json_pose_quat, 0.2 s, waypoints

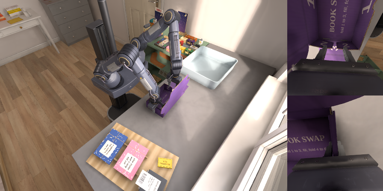R 441 -110 19, 0 1 -100, -4 -100 -1, 15. L 456 130 89, 1 0 -100, -100 4 -1, 54. Base. Camera 773 -610 953, -41 47 -78, 79 61 -5
{"right": {"position": [0.441, -0.110, 0.019], "rotation": [0.004, -1.000, 0.022, 0.000], "gripper": 0.015}, "left": {"position": [0.456, 0.130, 0.089], "rotation": [0.005, -0.694, 0.720, -0.005], "gripper": 0.054}, "base": [0.000, 0.000, 0.000]}

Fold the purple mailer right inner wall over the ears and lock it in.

{"right": {"position": [0.441, -0.112, 0.019], "rotation": [-0.001, -1.000, 0.023, 0.001], "gripper": 0.002}, "left": {"position": [0.455, 0.131, 0.081], "rotation": [0.002, -0.693, 0.721, -0.001], "gripper": 0.055}}
